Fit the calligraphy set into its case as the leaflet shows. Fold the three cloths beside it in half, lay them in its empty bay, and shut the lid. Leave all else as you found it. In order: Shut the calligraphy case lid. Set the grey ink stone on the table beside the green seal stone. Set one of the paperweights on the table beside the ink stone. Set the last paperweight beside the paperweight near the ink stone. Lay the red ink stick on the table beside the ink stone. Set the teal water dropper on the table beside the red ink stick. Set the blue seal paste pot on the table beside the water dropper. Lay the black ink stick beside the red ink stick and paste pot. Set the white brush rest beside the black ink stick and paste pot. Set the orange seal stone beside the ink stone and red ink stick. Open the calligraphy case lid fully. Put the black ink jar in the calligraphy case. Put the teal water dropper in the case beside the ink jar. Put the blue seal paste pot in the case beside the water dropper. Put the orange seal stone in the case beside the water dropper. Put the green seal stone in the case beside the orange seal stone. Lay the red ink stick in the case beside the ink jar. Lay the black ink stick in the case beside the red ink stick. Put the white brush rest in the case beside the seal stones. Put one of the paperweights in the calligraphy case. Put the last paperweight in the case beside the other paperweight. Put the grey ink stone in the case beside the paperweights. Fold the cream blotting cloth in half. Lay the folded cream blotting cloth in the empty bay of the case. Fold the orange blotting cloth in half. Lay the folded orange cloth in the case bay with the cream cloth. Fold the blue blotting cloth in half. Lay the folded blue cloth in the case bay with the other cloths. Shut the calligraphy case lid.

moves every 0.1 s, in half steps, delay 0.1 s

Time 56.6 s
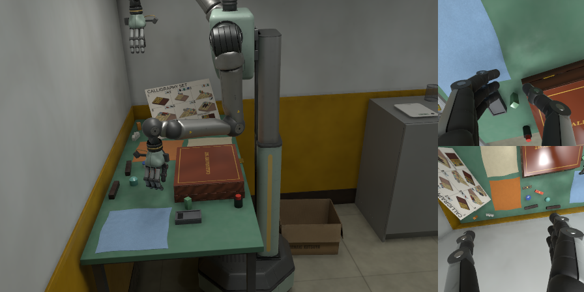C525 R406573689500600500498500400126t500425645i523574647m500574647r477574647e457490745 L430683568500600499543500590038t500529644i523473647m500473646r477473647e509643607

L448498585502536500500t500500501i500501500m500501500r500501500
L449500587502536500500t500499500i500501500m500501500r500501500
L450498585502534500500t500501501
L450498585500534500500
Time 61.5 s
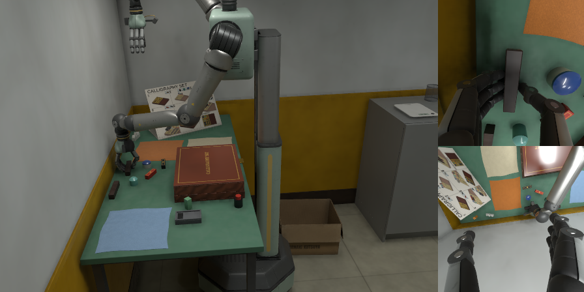C525 R406573689500600500498500400126t500425645i523574647m500574647r477574647e457490745 L381706644500600500599500514023t500521645i523480646m500480646r477481647e464632613

Lt500500499i500499500m500504500r500499500
Lt500496499i500501500m500501500r500502500
Lt500488496i500505498m500504499r500505498
Lt500481493i500509497m500507497r500509497
Lt500480491i500510496m500509496r500510496
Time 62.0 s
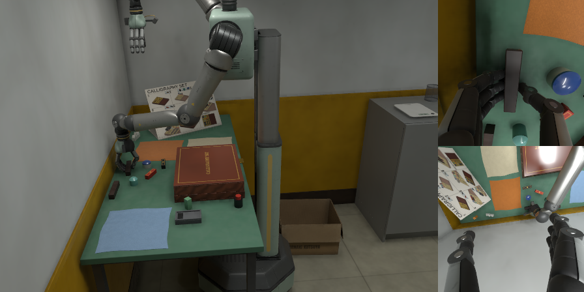C525 R406573689500600500498500400126t500425645i523574647m500574647r477574647e457490745 L381706644500600500599500514021t500520645i523481647m500482647r477482647e464632613

Lt500481492i500511497m500510497r500511497
Lm500510497r500511496
hold
hold
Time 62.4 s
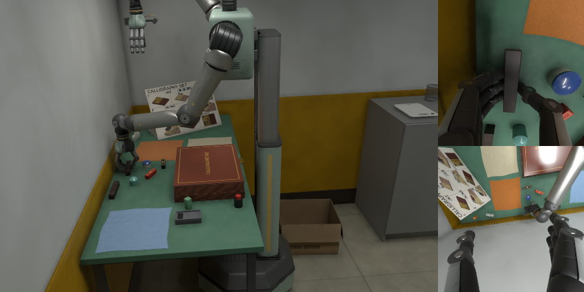C525 R406573689500600500498500400126t500425645i523574647m500574647r477574647e457490745 L381706644500600500599500514019t500518645i523482646m500482646r477482647e464632613

L502490500
L502478500
L502466500
L502456498
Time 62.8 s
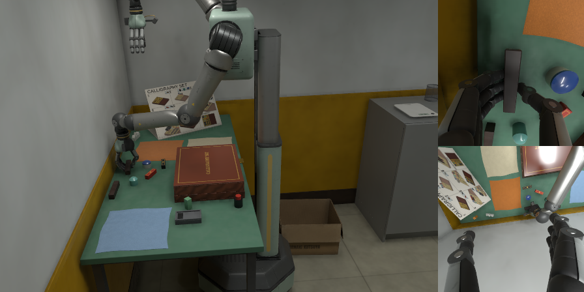C525 R406573689500600500498500400126t500425645i523574647m500574647r477574647e457490745 L381703644500600500599500514019t500518645i523482647m500482646r477482647e465633613

L508444491
L515436482502498500500
L532442463502492500500
L550456441500486500500
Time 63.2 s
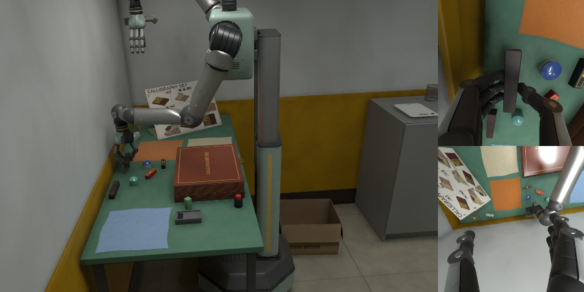C525 R406573689500600500498500400126t500425645i523574647m500574647r477574647e457490745 L383691641499600501599500515019t500518645i523482647m500482646r477482647e471635613

L559468426500482500500
L558476418500478500500
L551486413500472498500e550516490
L545494410498468498500e542512491
